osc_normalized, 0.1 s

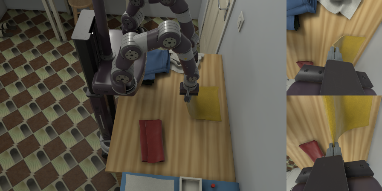R 396 -157 998, 4 0 -100, 100 0 4, 6. L 400 70 999, 5 1 -100, 100 0 5, 5. Base. Camera 239 -931 2140, -6 56 -83, 100 10 -1

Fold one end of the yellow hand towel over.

[-0.065, -0.002, -0.056, 0.004, 0.011, 0.000, 0.84, -0.072, -0.003, -0.059, 0.004, 0.007, 0.001, 0.85, 0.000, 0.000, 0.000]
